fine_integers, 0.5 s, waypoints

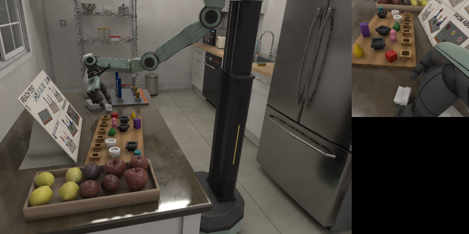R 652 0 961, -44 19 -88, 38 92 0, 39, tips 20 16 149, 20 97 150, 8 52 89, -14 48 80. Base. Camera 609 1398 1462, -23 -89 -39, -97 23 4
65165,-43,96095,-5141,-25963,-1356,3946,1977,1589,14877,1958,9674,14979,816,5216,8902,-1354,4828,7966,0,0,0

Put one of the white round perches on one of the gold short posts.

65155,-60,94217,-5066,-25936,-1295,2767,1968,2351,14877,1959,8703,14982,817,5217,8913,-1352,4829,7976,9,1,-13
